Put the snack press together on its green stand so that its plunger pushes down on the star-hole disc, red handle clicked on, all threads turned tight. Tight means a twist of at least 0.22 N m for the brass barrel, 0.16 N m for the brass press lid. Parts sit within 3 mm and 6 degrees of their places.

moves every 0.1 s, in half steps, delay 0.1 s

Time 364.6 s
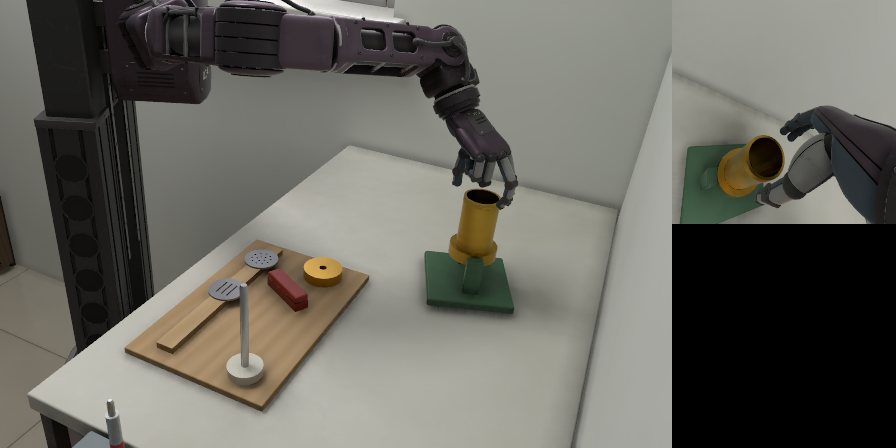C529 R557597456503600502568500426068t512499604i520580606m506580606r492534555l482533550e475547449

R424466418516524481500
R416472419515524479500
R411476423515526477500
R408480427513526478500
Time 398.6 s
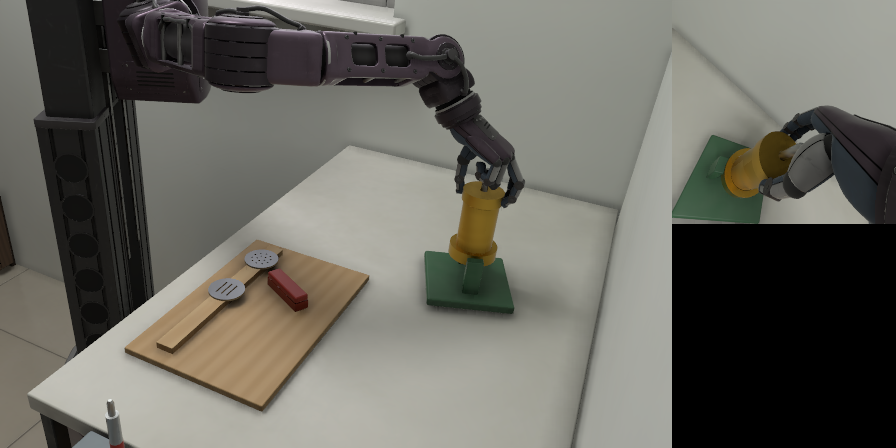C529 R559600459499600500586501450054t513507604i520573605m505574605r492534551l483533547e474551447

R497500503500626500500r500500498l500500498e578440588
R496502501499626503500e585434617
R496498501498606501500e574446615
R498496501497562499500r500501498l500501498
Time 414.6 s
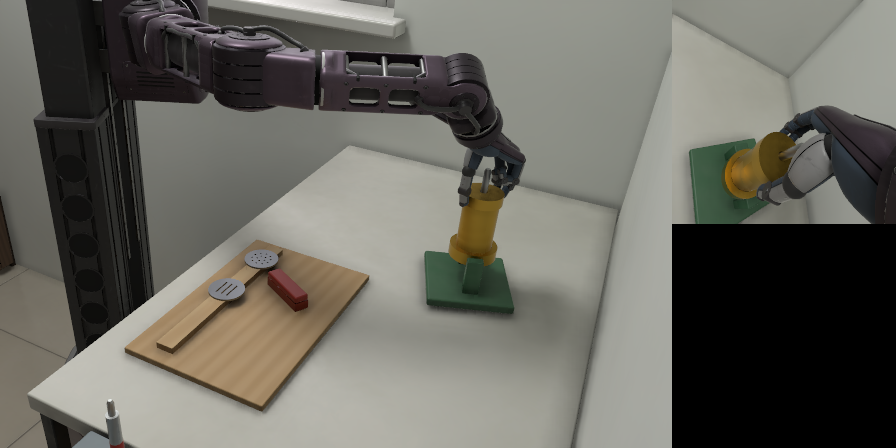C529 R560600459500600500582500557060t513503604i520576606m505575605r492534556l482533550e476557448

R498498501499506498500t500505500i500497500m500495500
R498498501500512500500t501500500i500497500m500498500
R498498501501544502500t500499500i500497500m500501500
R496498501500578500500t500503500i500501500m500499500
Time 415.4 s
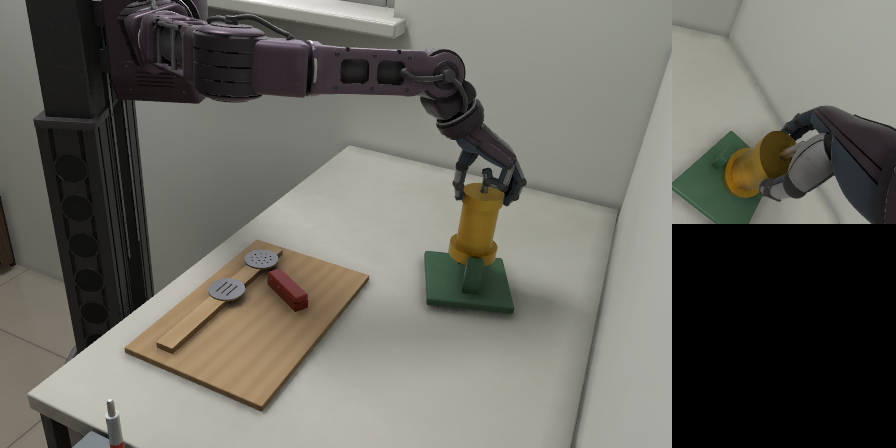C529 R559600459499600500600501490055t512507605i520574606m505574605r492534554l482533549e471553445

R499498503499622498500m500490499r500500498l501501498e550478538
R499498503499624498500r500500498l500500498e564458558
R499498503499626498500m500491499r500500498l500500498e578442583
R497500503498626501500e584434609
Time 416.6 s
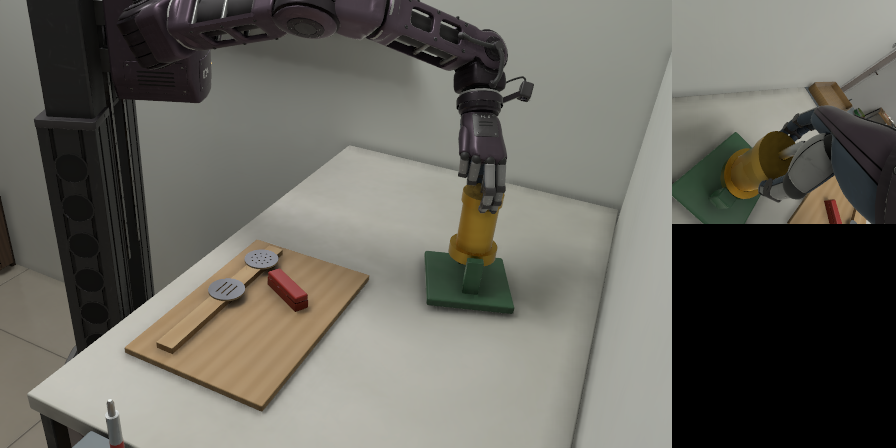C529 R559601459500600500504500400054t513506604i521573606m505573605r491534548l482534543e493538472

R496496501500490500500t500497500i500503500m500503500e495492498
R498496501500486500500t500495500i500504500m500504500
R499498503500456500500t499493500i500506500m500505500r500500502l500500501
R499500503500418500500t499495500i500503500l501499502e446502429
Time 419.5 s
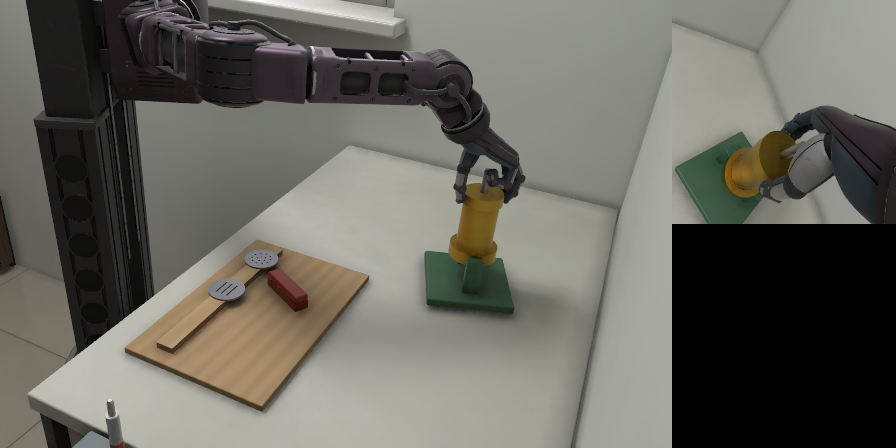C529 R559601458499600499599501516055t512507604i520574605m506574605r492533554l482533549e471554445

R499498503499614498500r500500498l501500498
R499498503500622500500r500500498e550472540
R500500504500624500500i499492500r500500498l500500498e567456561
R499500503500626500500e578444583
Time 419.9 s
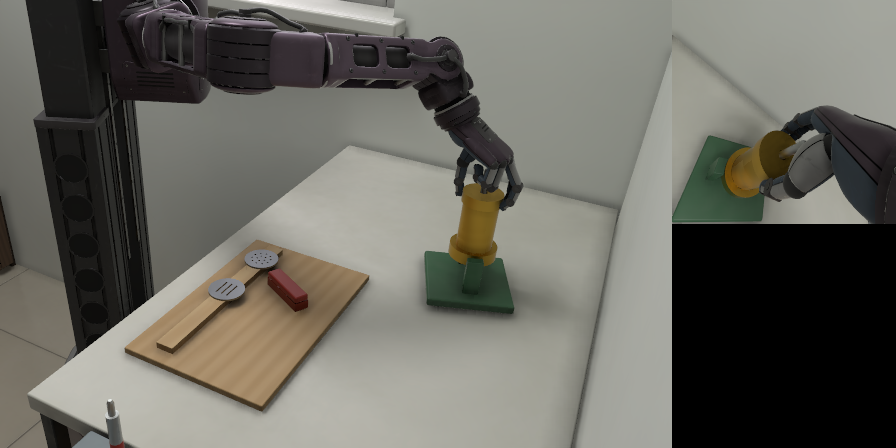C529 R559601459500600500583500444054t512507604i520574605m506573605r492533552l483533547e476550449

R499500503498626501500r500500498l500500498e587436610
R498498501498612501500e580442619
R498496501498572501500
hold
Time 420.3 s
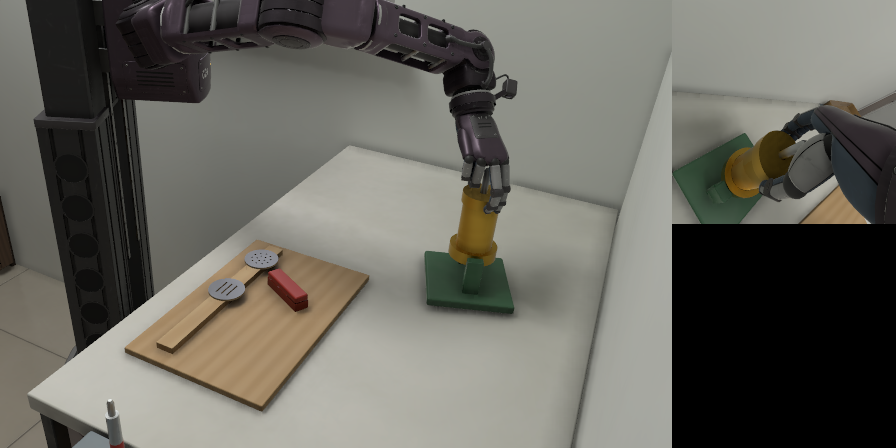C529 R559601459500600500517500401054t512507604i520573605m506573605r492533549l482533545e491539468

Rm499492499r500501499l500501499
R496498501499500498500
hold
hold
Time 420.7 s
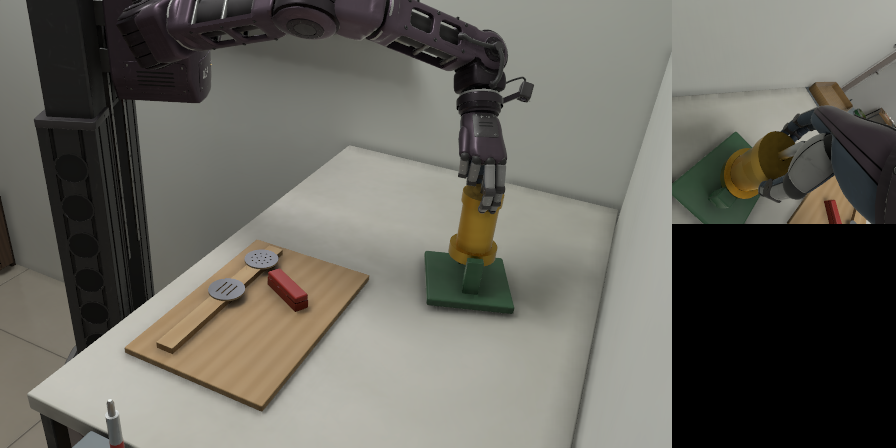C529 R559601459500600500504500400054t513506604i520572605m505572605r492534548l482534544e493538472

R499496503500496500500t501514499i500494500m500494499
R499496503500494500500t500506500i500497500m500497500e498494501
R499498503500490500500t500499500i500501500m500501500e495492498
R497498503500480500500t500497500i500503500m500503500
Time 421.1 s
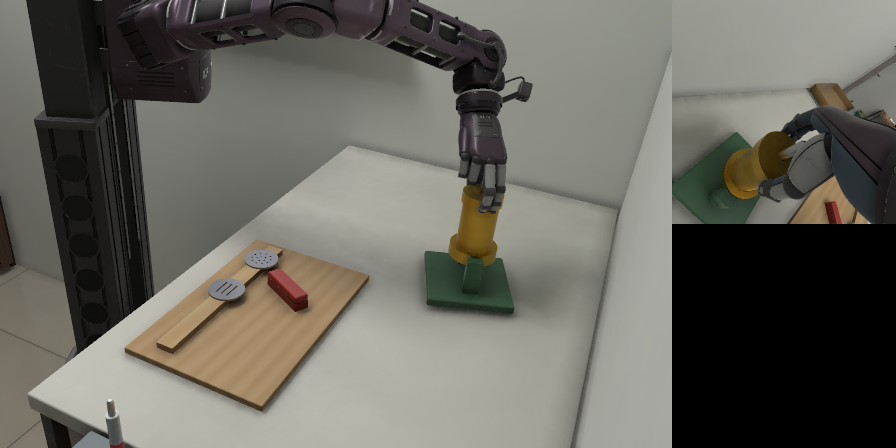C529 R559601459500600500506500400054t513506604i520573605m505572605r492534548l482534544e493537471

R498498501500444500500t500496500i500505500m500505500
R498500501500406500500t500494500i500506500m500506500r500500502l500500501e438506419
R497500503500382500500i500504500r500500503l500499503e421540394
R497498503502378499500t500498500r500499503l500499502e417572393
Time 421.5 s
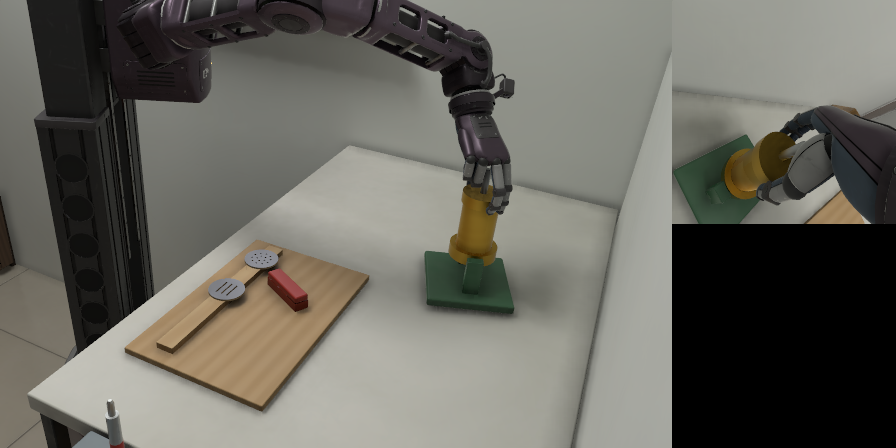C529 R560601459500600500539500408064t513501604i520578605m505577606r492534548l482534544e487536464

R497496499502378499500r500500505l500499505
R499496498500378500500
R498496501499384498500
R500496500501390497500r499500502
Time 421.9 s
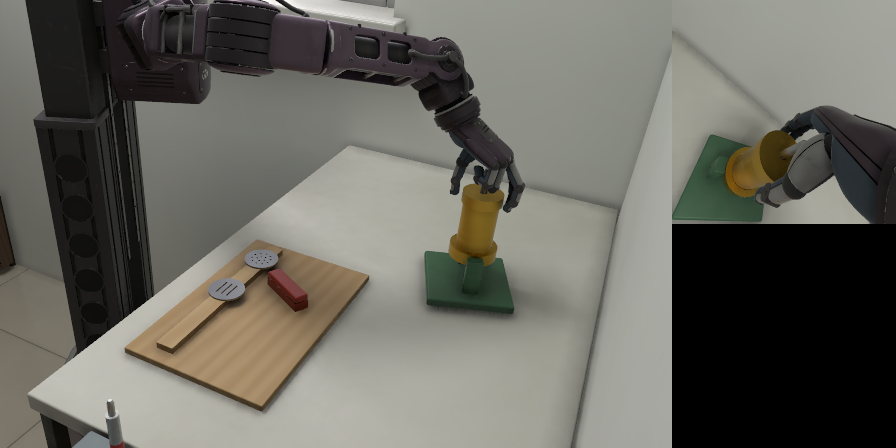C529 R559601459499600500594501465068t513499604i520580605m505580606r492534554l482533549e473547448

R500498500502396499500
R502498499500398500500r500500501
R501500502499408498500e533542517
R500498504501442497500
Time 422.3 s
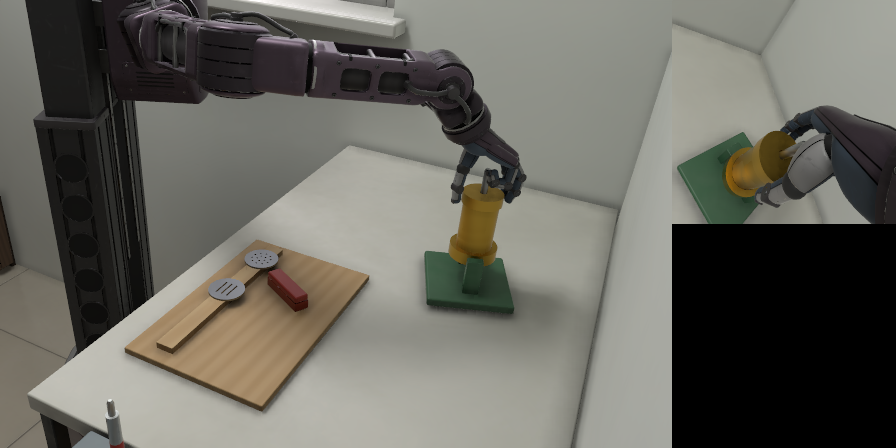C529 R559601458499600500594501534068t513499604i520580605m505580606r491534556l482533550e473553446

R497500503502476499500
R496498501500496500500
hold
R499498503t500503500i500498500m500498500
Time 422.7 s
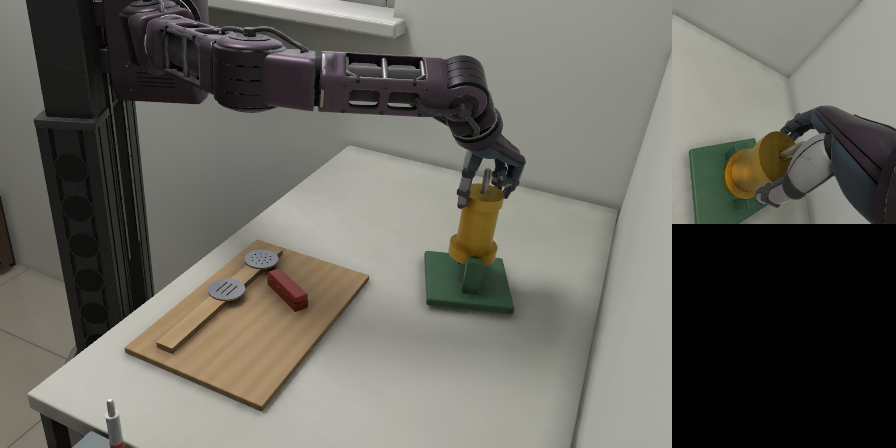C529 R560601458500600500582500557068t513499604i520580605m505580606r492534556l482533550e476557448

Rt500506500i500496500m500495500
Ri500496500
R499498503500502500500t500505500i500496500m500495500
R497498503500504500500t500505500i500496500m500495500
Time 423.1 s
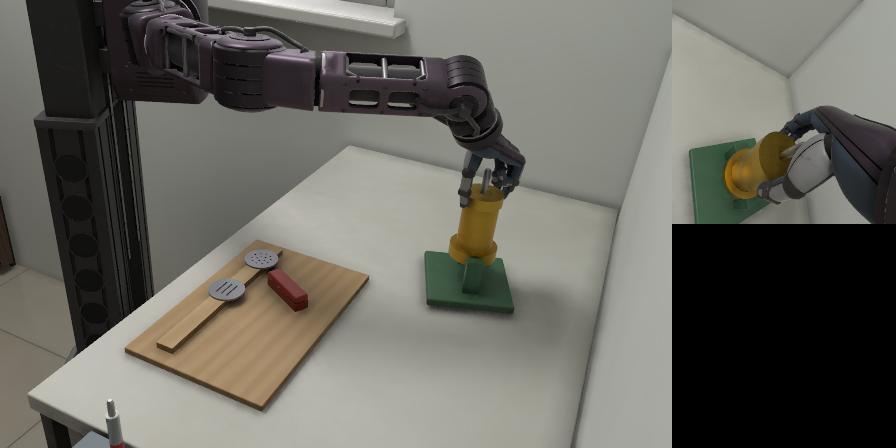C529 R560601458500600500582500557059t513504604i520576605m505575606r492534556l482533550e476557448

R497498503500506500500t499500500i500496500m500495500
R499498503500510500500i501500500m501500500
R498498501498534501500t501506500i500499500m500498499r500500499
R496498501498568501500t502512500i499497500m500496499r500500498l501500498
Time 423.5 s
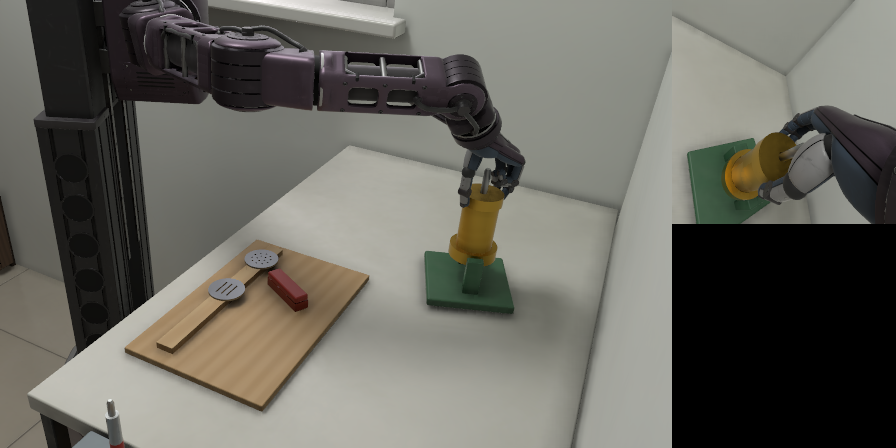C529 R560601459500600500585500552057t512504604i520574605m505573606r492534556l482533550e475557447

R496498501499594498500t502516499i499494500m500494499r500500497
R497498503499602498500i499493500m500493499
R500498504499604498500t502514499i500491500m500492499r500500498l501500498
R500498504500610500500r500500498
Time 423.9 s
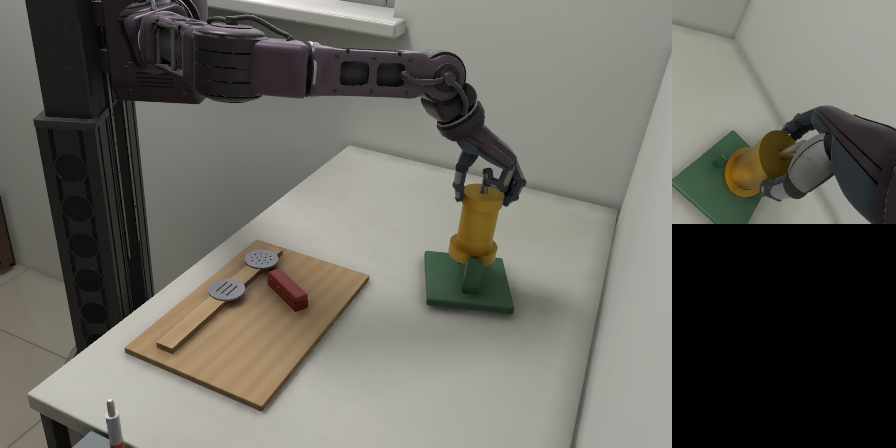C529 R559601458499600499600501495054t512507604i520574605m505573605r492534553l483533548e471553445

R499498503499620498500r500500498l500500498
R500498504499624498500i499492500r500500498l500500498e562466553
R500498504499622498500e571452571
R499496503500586500500t503514499r500500498l500501498
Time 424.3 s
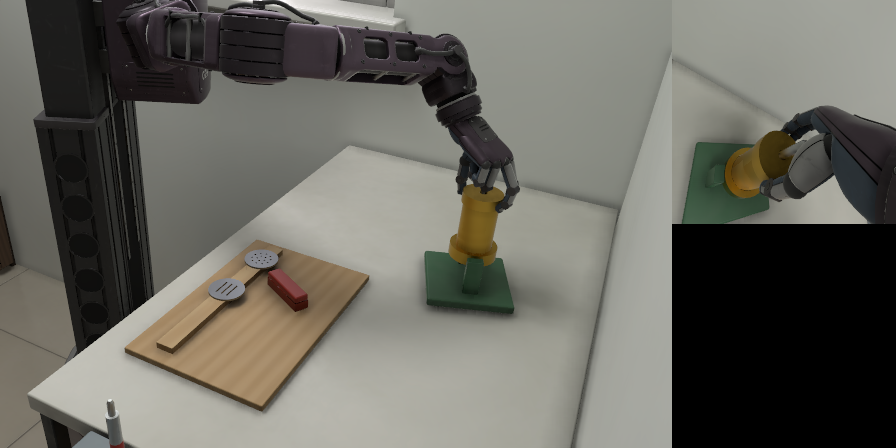C529 R559601459500600500567500426054t512507604i520573605m505573605r492534551l483533545e478549451

R499496503498542501500e526478533
hold
Rr499501499l500501499
R499496503500500500500
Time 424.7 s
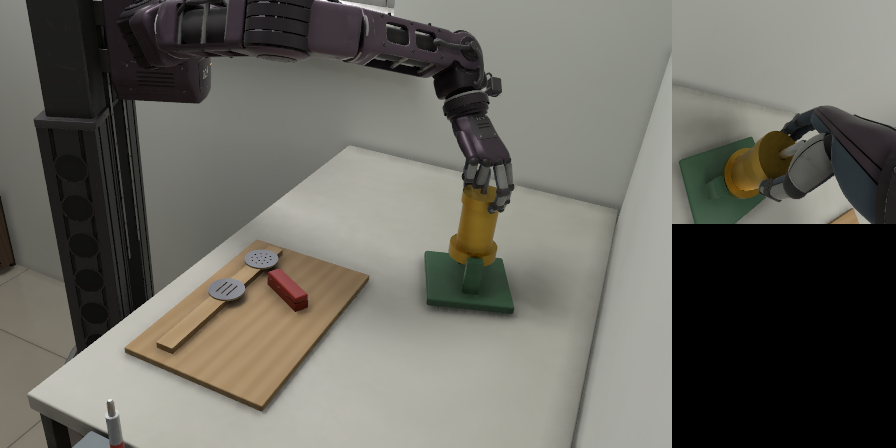C529 R559601459500600500544500410054t513507604i520573605m505573605r492534549l482534544e485544458

hold
Rt502512500i499494500m500494500r500501499
R499498503500498500500t501504500i500498500m500498500r501500500
R499498503500494500500t500499500i500501500m500501500r500499500
R498498501500490500500t500497500i500503500m500503500
R498498501500482500500t500495500i500505500m500505500
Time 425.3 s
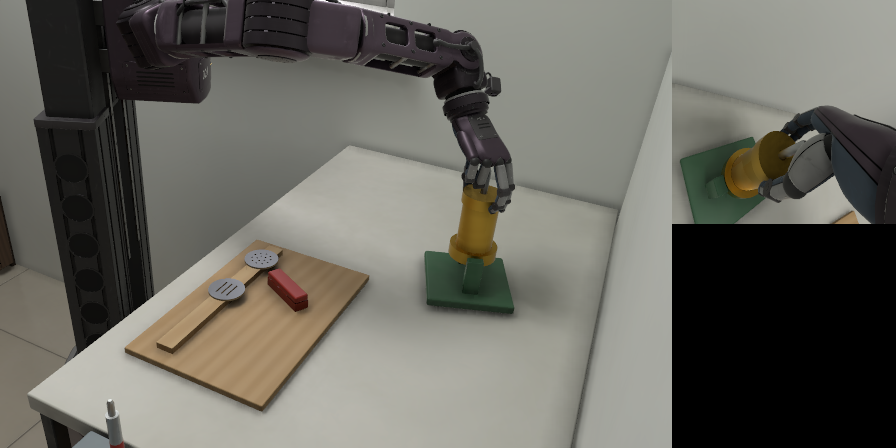C529 R559601459500600500547500412057t513505604i520574605m505574605r492534548l482535543e485544458

R498498501500450500500t500493500i500506500m500506500r500500503l500499501
R499498503500412500500t500495500i500503500m500504500l500499504
R496498501500386500500t500498500r500500506e437520443
R496498501500378500500r500501504
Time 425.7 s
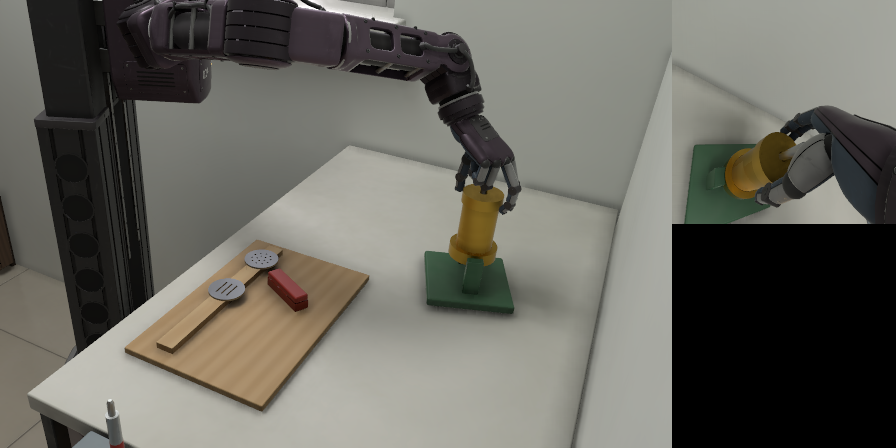C529 R560601459499600500578500437069t513499605i520580606m505580606r492534551l482534545e479545453

R498498501500384500500
R501498502501392497500r500500502l500500501
R501500502502396499500l500500501
R500500500500398500500l500500501
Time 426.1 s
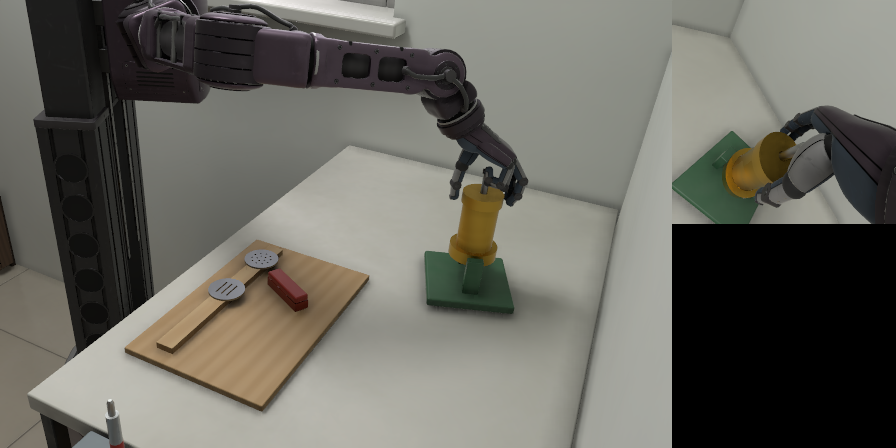C529 R560601459499600500600501508068t513499605i520579606m505580606r492534555l482534547e471550446

R499498503499406498500l500500501e534538516
R499498503501438497500l500500501
R497500503501472497500l501499502
Rl500500501
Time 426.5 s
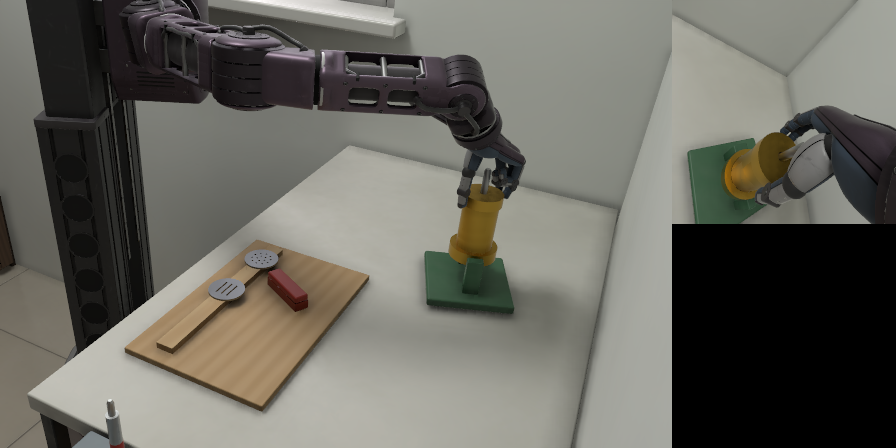C529 R560601458500600500583500556068t513499605i520579606m505580606r492534555l482533549e476556448

Rl500500501
Rt500501500m500499500
R499498503t500505500i500496500m500495500
R499498503498502501500
Rt500505500i500496500m500495500
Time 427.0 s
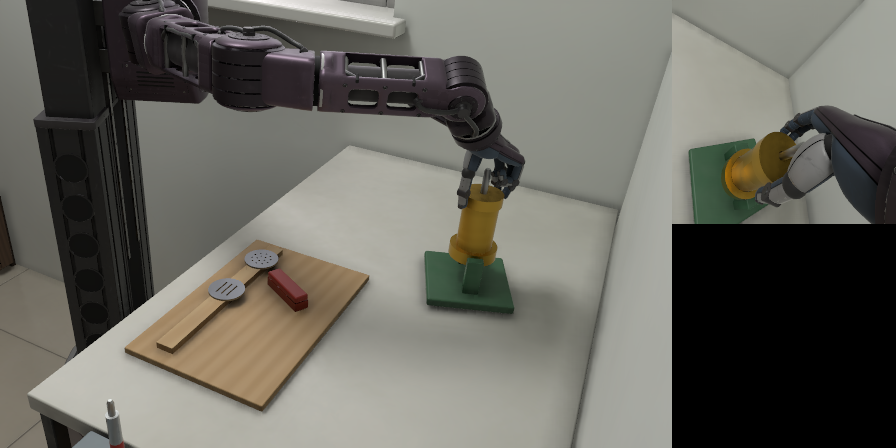C529 R560601459500600500582500557066t513500605i520579606m505578606r492534555l482533550e476557448

R497498503500502500500t500505500i500496500m501495500
R497498503500504500500t500505500i500496500m501495500
R498498501500506500500t500499500i500496500m501500500
R498498501500506500500t500502500i500500499m500499500
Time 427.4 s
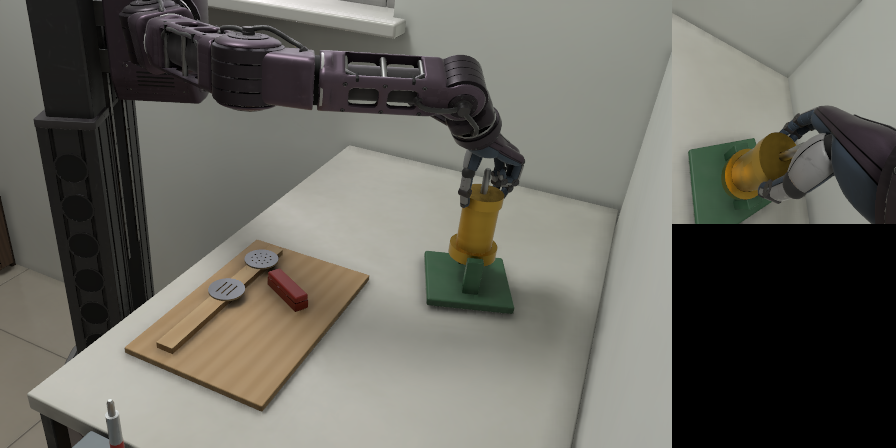C529 R560601459500600500583500556056t512505604i520574605m505574606r492534555l482533550e475556448

R498498501500506500500t501508500i500498500m500496499r500500499l501500499
R496498501500526500500t501514500i499496500m499493499r500500497l501500498
R496498501500556500500t502515500i499494501m499492499
R497498503500578500500t501515499i499492500m500492499l500500498
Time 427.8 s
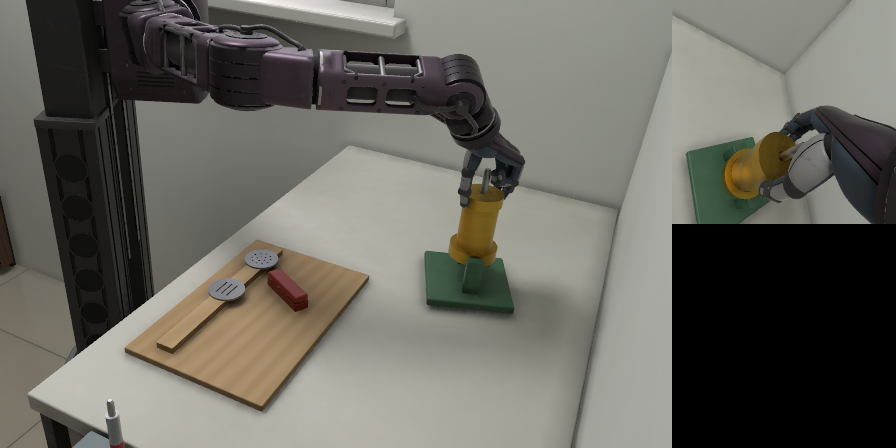C529 R560601459500600500587500549055t512506605i520573605m505573605r492534554l482533549e474556447

R499498503500586500500m500491499r500500498l500500498
R499498503499582498500t501513499r500500498
R499498503499572498500r500500498l501500498
R498498501501552497500
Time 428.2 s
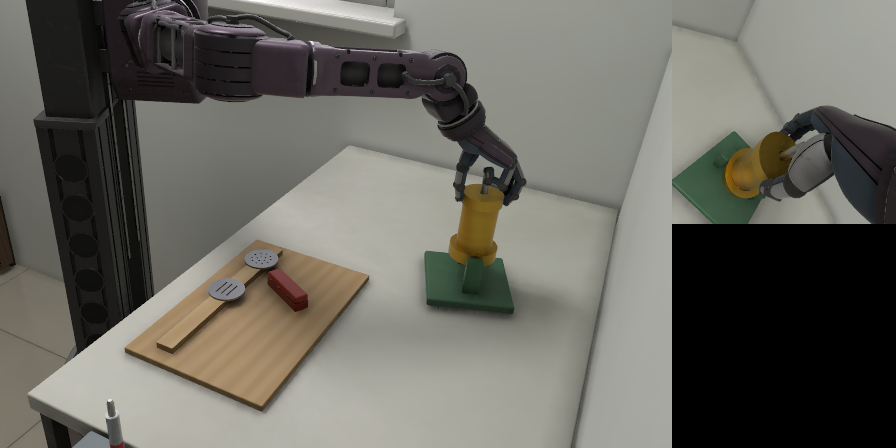C529 R560601459500600500600500499054t512507605i520573605m505573605r492534552l482533547e471553445

R498498501502526499500r500500498l500500498
hold
Rt505514499r500501498l500500498
hold
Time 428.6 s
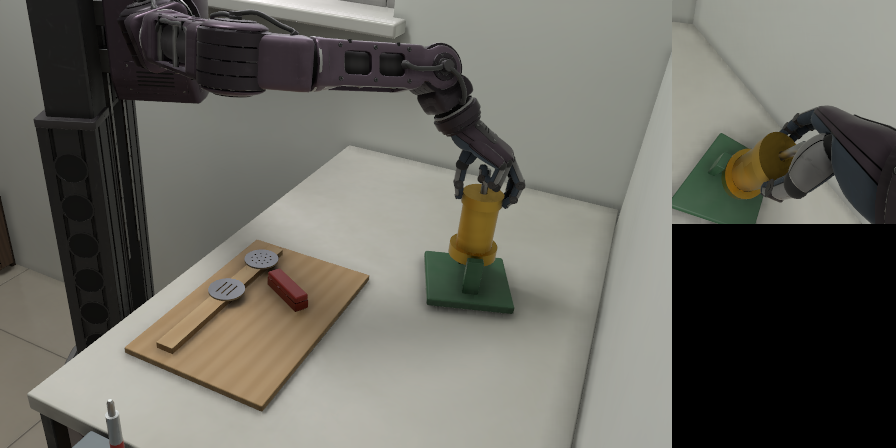C529 R560601459500600500597500476054t510507605i521573605m505573605r492533549l482533544e472552445

R498498501500512500500
R497498503500552500500
R497498503498584501500t505514499i498493500r499501499l500501500
R499498503497568499500e531484524
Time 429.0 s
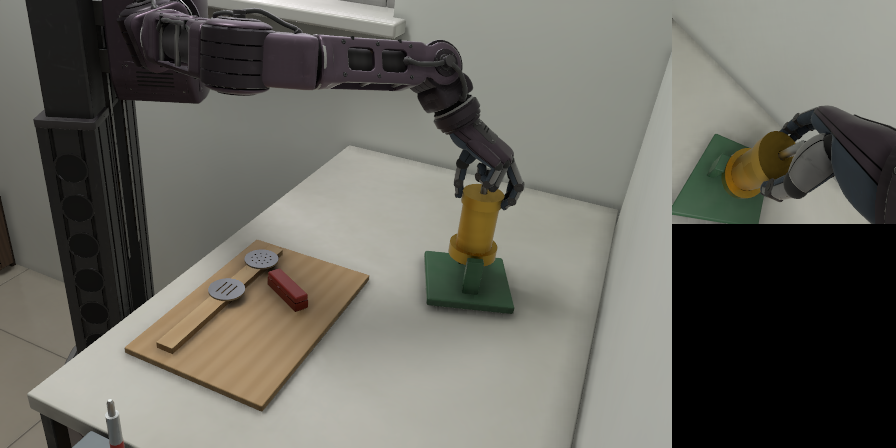C529 R559601459500600501591500458053t510507604i521573605m505573605r492534548l482533543e473551446

R499498503499532498500
R499496503500508500500t510514499r500501499l500501499
hold
hold
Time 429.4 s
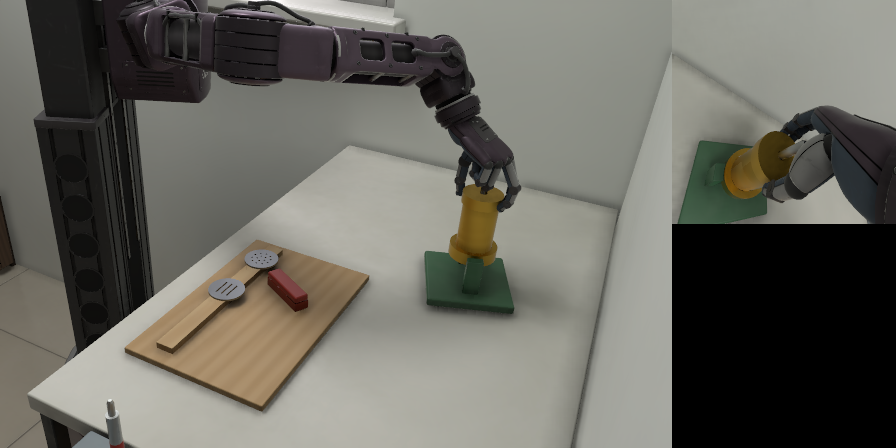C529 R559601458500600500579500439053t509507604i520573605m506573605r491535547l482535543e477549449

R499498503500512500500t510519498i498490499m499490498
R499498503500526500500t511521498
R500498504500530500500
Rt513521498
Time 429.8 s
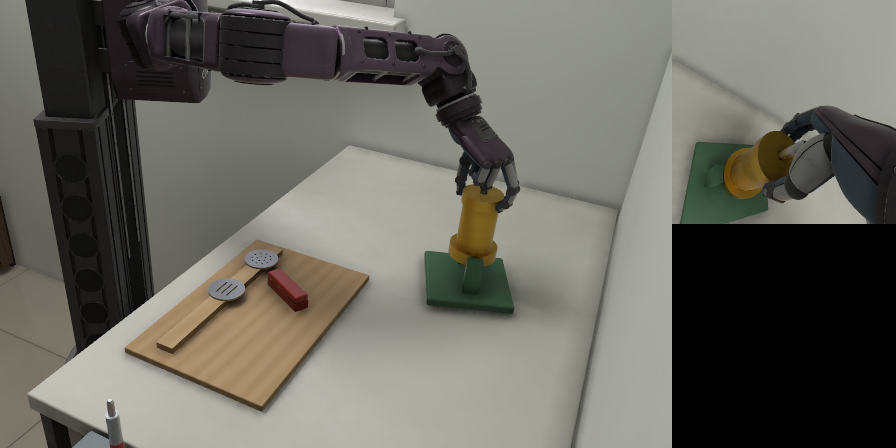C529 R559601458500600500574500432053t508507604i521572605m505572605r491536547l482535542e478549450

hold
Rt516521498i497490500
hold
Rt511515499i497493500m500492499
Rt503504500i499498500m500498500
Rt500499500i500501500m500501500
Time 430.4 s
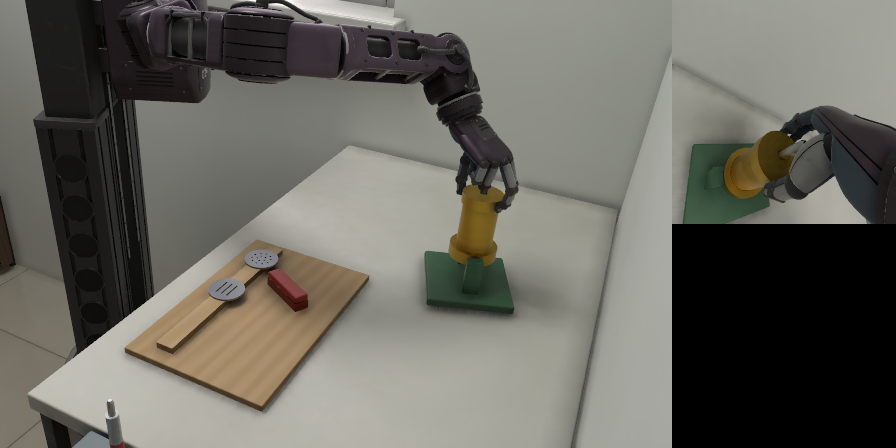C529 R559601458500600500571500429053t508507604i521573605m505572605r491536547l482535542e479549451

Rt500497500i500503500m500503500
R499498503t501494500i500505500m500505500
Rt504489500i500509500m500510500r500498502l500500502
Rt504492500i499507500m501508500r500498505l501498503
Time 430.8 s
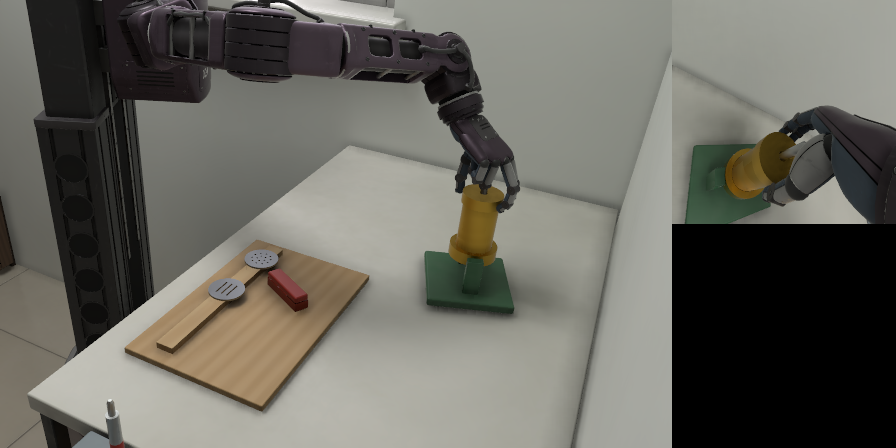C529 R560601459500600500570500429062t507502604i521577605m505577605r491536547l482535542e479549452

Rt504496500m501504500r500499504l500499504
Ri499500500r500500503
Rt502500500m500499500r500500502l501498503
Rl501498503
Rr500500502l501499502
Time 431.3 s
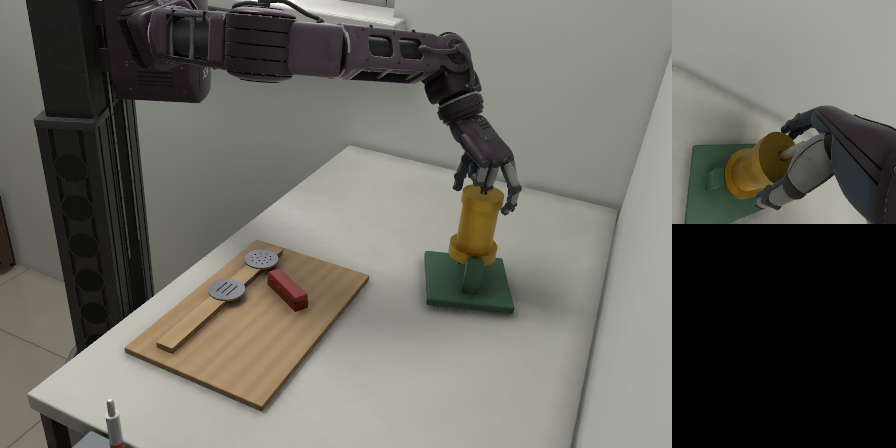C529 R560601459500600500570500428074t512496604i520582605m506583605r492534552l482533547e479549452

Rr500500502l500500501
hold
R496498501500492500500r500500502l500500501
R496498501500464500500
R499498503500432500500l500501501
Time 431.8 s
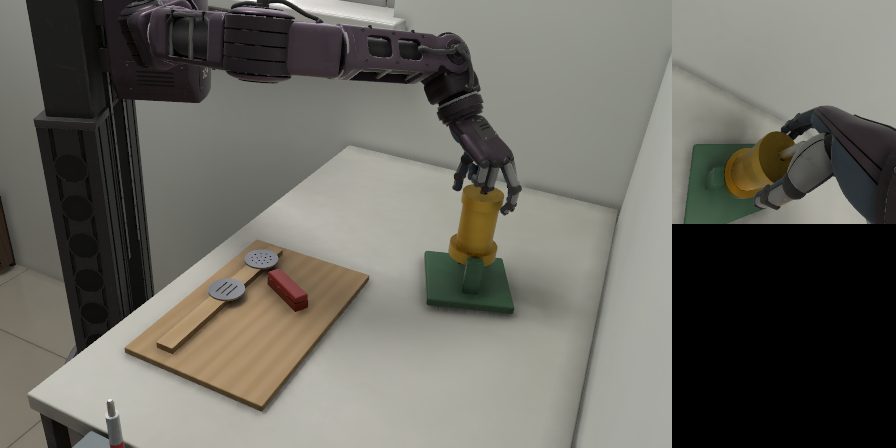C529 R559601459500600500572500431074t513496604i520582605m505582605r492534555l482532549e479549451

R499498503500412500500
R498494501499416498500
R498476501499446498500e477500485
R496460500502476499500e487486494
